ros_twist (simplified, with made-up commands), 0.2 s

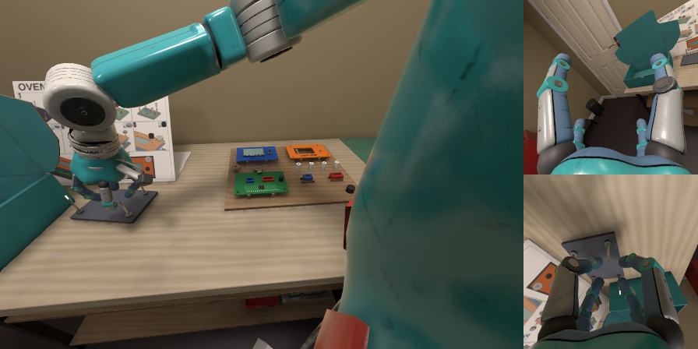R 546 -115 86, 34 11 -93, 42 87 26, 34, tips 0 -24 123, 24 0 123, 0 24 123, -23 0 123. L 344 406 368, 95 -31 -7, -29 -94 17, 126, tips 0 73 123, 73 0 123, 0 -73 123, -73 0 123. Base. Head -55 36. Camera 126 -72 343, 46 -66 -59, -82 -57 0

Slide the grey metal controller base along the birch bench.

right_twist: {linear: {x: 0.002, y: -0.007, z: -0.031}, angular: {x: -0.01, y: -0.06, z: 0.00}}
right_gripper: {position: 0.034}
right_thumb: {thumb_x: 0.000, thumb_y: 0.000, thumb_z: 0.000}
right_index: {index_x: 0.000, index_y: 0.000, index_z: 0.000}
right_middle: {middle_x: 0.000, middle_y: 0.000, middle_z: 0.000}
right_ring: {ring_x: 0.000, ring_y: 0.000, ring_z: 0.000}
left_twist: {linear: {x: 0.000, y: 0.000, z: 0.000}, angular: {x: 0.00, y: 0.00, z: 0.00}}
left_gripper: {position: 0.126}
left_thumb: {thumb_x: 0.000, thumb_y: 0.000, thumb_z: 0.000}
left_index: {index_x: 0.000, index_y: 0.000, index_z: 0.000}
left_middle: {middle_x: 0.000, middle_y: 0.000, middle_z: 0.000}
left_ring: {ring_x: 0.000, ring_y: 0.000, ring_z: 0.000}
cmd_vel: {linear: {x: 0.000, y: 0.000}, angular: {z: 0.00}}
head: {pan: 0.00, tilt: 0.00}
